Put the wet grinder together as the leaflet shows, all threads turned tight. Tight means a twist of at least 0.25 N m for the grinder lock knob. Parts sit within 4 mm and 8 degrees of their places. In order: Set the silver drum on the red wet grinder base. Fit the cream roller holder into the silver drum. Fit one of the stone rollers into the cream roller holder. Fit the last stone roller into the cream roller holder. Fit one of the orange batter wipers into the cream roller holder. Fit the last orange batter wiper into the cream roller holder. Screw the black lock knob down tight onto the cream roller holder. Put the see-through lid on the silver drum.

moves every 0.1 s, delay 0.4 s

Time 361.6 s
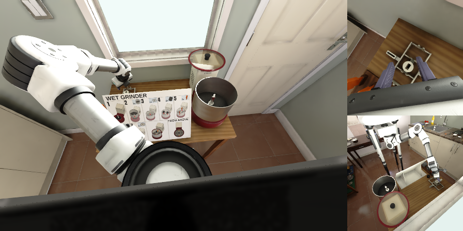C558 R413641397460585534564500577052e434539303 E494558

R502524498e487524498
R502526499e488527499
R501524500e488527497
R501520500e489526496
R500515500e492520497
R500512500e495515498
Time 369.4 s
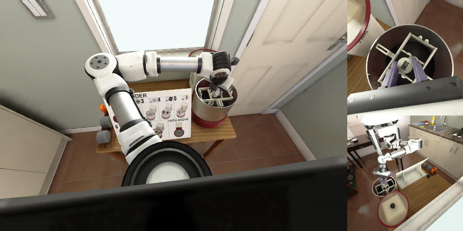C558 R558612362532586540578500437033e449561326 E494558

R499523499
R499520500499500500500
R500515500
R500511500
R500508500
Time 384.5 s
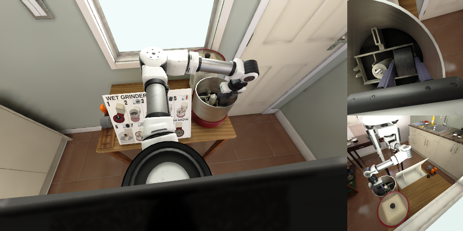C558 R571631363497596527599500511044e483563339 E494558

hold
hold
hold
hold
R500500500500500500510
R500500500500500500508
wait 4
R500498500
R500490500
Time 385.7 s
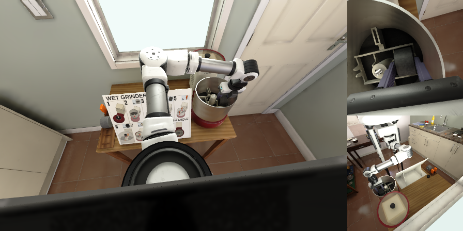C558 R571631363497596526599500511044e483563339 E494558

R500480500
R500470500
R498464499
R490466495
R480473488
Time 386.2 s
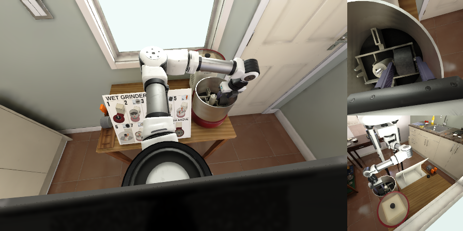C558 R571629363497596526599500511052e483562339 E494558

R467481481
R458486476499499500503
R454490474
R453492473
R452493474
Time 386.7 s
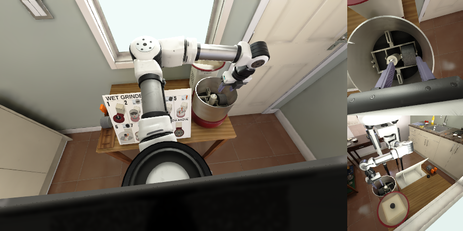C558 R567613360497596526599500511052e478554337 E494558

R450494476e451503471
R449496480
R448498483500500500503
R447500486
R447502488
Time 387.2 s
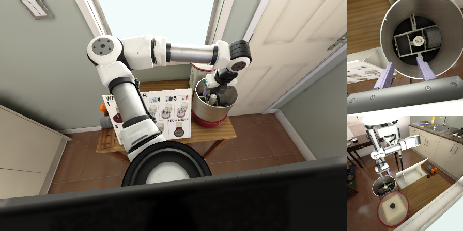C558 R543607347497597526599500511055e454549326 E494558

R447503491
R447503492
R446503492e466522443
R446504492500500500503
R447504492
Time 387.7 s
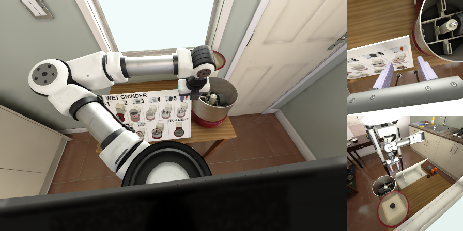C558 R515606338497596526599500511058e428554304 E494558

R447505491500500501504
R447505491
R447505490
R447506490
R447506489500500500503
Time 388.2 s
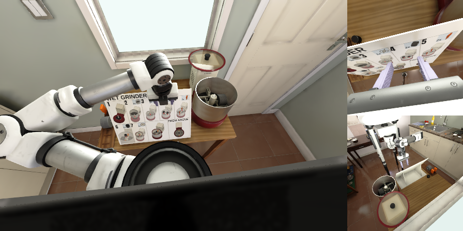C558 R487608334498597526599499511060e411566272 E494558

R447506489
R447506489e508518459
R447506490
R447507490
R448507491
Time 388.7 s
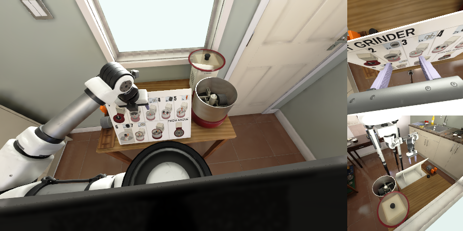C558 R458611328497597526599500511065e409576241 E494558

R447508491500500501503
R447509493
R448512496
R452517504
R458522512
